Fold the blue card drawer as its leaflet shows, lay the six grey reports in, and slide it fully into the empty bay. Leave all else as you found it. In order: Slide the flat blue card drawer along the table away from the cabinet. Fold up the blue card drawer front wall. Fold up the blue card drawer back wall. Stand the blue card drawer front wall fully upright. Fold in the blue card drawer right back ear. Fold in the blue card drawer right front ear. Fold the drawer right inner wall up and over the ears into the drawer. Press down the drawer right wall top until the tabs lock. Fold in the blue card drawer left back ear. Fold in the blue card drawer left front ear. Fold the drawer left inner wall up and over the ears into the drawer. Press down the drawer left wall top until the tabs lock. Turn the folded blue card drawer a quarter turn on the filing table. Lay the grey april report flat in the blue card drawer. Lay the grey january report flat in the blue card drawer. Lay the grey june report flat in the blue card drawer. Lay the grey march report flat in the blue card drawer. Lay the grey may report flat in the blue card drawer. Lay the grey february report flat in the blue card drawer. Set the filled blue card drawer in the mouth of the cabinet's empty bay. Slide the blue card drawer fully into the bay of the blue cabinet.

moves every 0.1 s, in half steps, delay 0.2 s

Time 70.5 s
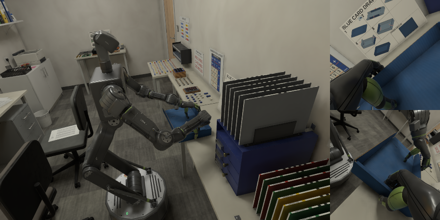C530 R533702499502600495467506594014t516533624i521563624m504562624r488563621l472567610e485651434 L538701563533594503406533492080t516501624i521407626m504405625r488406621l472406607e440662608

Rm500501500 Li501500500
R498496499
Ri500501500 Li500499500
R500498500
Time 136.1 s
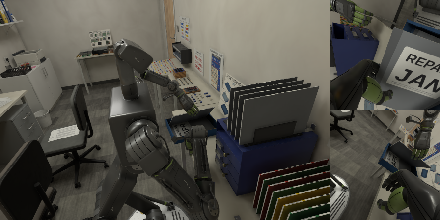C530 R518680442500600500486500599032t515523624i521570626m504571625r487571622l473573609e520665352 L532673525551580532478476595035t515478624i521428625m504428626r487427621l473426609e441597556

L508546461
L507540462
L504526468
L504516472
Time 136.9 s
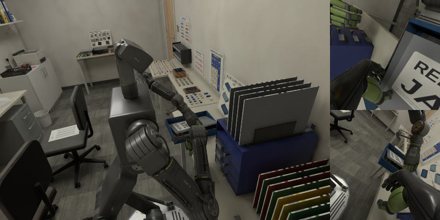C530 R518680442500600500486500599032t515523624i521570626m504571625r487571622l473573609e520665352 L536690509551580532478476595036t515478625i521427625m504427626r487428621l473426609e452615556

L504440488496500499500
L507430485490500497500
L509422482488500496500
L512420481485500496500
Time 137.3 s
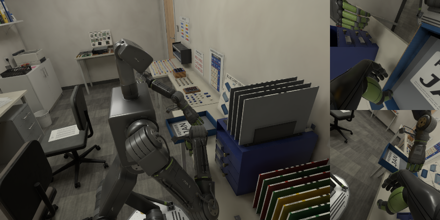C530 R518680442500600500486500599032t515523624i521570626m504571625r487571622l473573609e520665352 L537681506551580531478477595035t515478625i521428625m504428626r487428621l473426609e452613556

L513418480482500497500
L512424481485500496500
L505454486491500498500
L499484494
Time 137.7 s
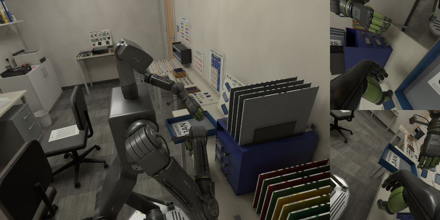C530 R518680442500600500486500599032t515523624i521570626m504571625r487571622l473573609e520665352 L540664502554582522477489597035t515478625i521428625m504428626r487428621l473426609e450608557

hold
hold
hold
L500498497
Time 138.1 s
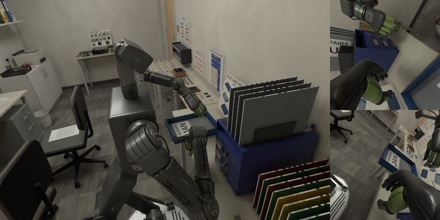C530 R518680442500600500486500599032t515523624i521570626m504571625r487571622l473573609e520665352 L541658501554582518477493597035t515478625i521428625m504428626r487428621l473426609e450607557

L509478489498500499500
L525440474494502498500
L537414463492504497500
L541408461491502498500
L541406461491502498500e575518492
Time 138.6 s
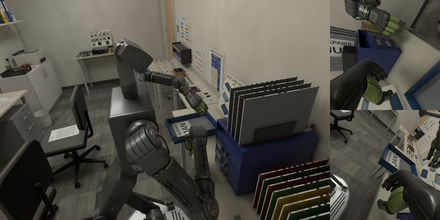C530 R518680442500600500486500599032t515523624i521570626m504571625r487571622l473573609e520665352 L543653498555582516478495597035t515478625i521428625m504428626r487428621l473426609e453609557

L539406459491504498500e579508490
L538408461492504497500
L538410461492502497500
L539408457491502498500t500495500i500504501m500506500r500505500l500504500
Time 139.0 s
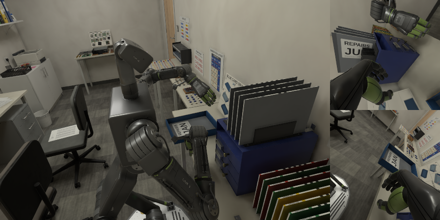C530 R518680442500600500486500599032t515523624i521570626m504571625r487571622l473573609e520665352 L553632490556582509480503598035t515478625i521428625m504428626r487428621l473426609e469613555

L541412453491502498500
L544416450491502498500t500495500i500505500m500506500l500504500
L544420446490502497500t500497499m500502499r500502500l500503500
L547422443491500495500t501491498i500506499m500503499
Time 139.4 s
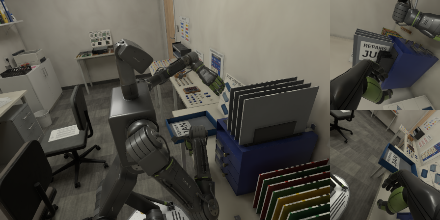C530 R518680442500600500486500599032t515523624i521570626m504571625r487571622l473573609e520665352 L562613480557582503482509598028t515475625i521431626m504432626r487432621l473428609e489612549

L548426438492500497500t500499500i500501500m500500499l500502500
L547428435490500497500
L549428437490500497500m500499500
L548430438491500495500
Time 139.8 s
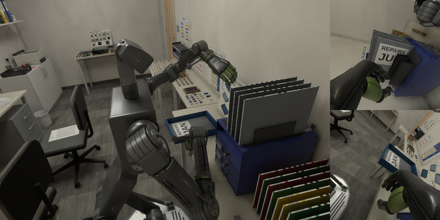C530 R518680442500600500486500599032t515523624i521570626m504571625r487571622l473573609e520665352 L573596468558581496484516597017t515468623i521436625m504435625r487434621l473431610e506605539

L547436435491500495500t500501500m500500501
L547448433491500498500t500498500i500502500r500502500l500502500
L548468428491500498500t501492498i500505499m500501500e536472440
L549486424491500495500t500497500i500502500
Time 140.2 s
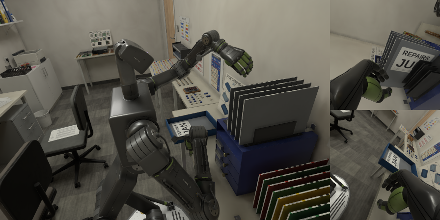C530 R518680442500600500486500599032t515523624i521570626m504571625r487571622l473573609e520665352 L584581454560580490484524596022t515471624i521434625m504434625r487434621l473432610e519596525

L548498421492500497500t501492498i500504499m500503499
L535504439494500498500t500501500i500501500m500501500
L515502471t500504501i500499500m500501500
hold
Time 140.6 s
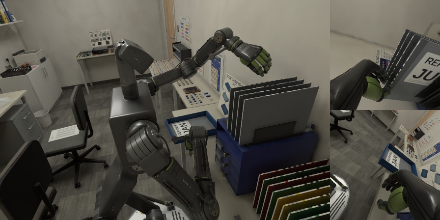C530 R518680442500600500486500599032t515523624i521570626m504571625r487571622l473573609e520665352 L596577437560579485484529594015t515466624i521438625m504436625r487435621l473434610e527591511

hold
hold
hold
hold
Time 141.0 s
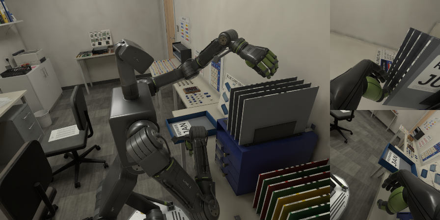C530 R518680442500600500486500599032t515523624i521570626m504571625r487571622l473573609e520665352 L598578433560578485484531594018t515470624i521437625m504436625r487436621l473434610e528591508

L496500502
hold
hold
hold
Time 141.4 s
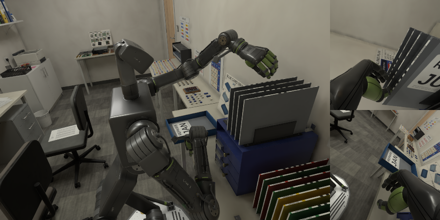C530 R518680442500600500486500599032t515523624i521570626m504571625r487571622l473573609e520665352 L598578433561578485484531594018t515470624i521437625m504436625r487436621l473434610e528592508

hold
L500526497
L501554496t500499500r500501500l500501500
L500558497t500494499i500502500m500501500
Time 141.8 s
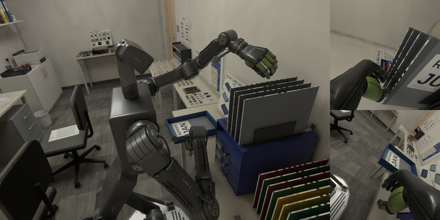C530 R518680442500600500486500599032t515523624i521570626m504571625r487571622l473573609e520665352 L598578434561578484484531594018t515470624i521437625m504436625r487436621l473434610e528592508

L498546496t500495500i500504500m500504500r500504500l500505500
L496528495507500501500t500495500r500504500l500506500
L498512496516500502500t500497500i500504500m500504500r500504500l500506500
L498502496518500503500t500496500i500504500m500504500r500505500l500506500
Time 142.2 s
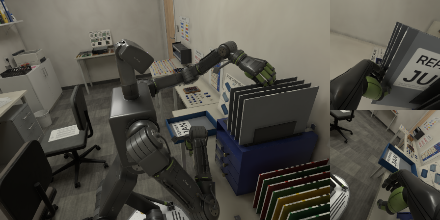C530 R519680442500600500486500599032t515523624i521570626m504571625r487571622l473573609e520665352 L598591433560578485484530594011t515465624i521439625m504439625r487438621l473437610e527600511

L496500495518500503500t500496500i500504500m500504500r500505500l500506500
L497498498516500502500t500501500i500505500m500504500r501500500l500506500
L498498499514500501500i500505500m500504500r500499500
L498498496513500503500i500505500m500499500
